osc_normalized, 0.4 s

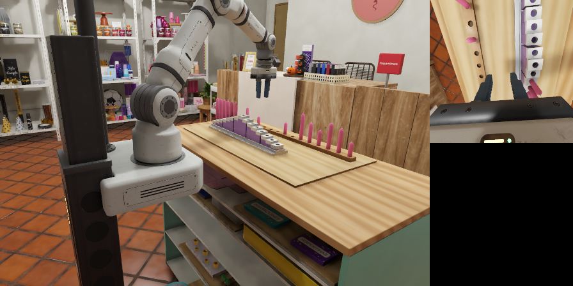R 637 204 200, 0 0 -100, -100 0 0, 34. Base. Camera -245 -820 409, 50 81 -31, 85 -52 1

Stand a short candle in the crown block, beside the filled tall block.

[0.395, -0.309, -0.237, 0.000, 0.000, 0.000, 0.38, 0.000, 0.000, 0.000]
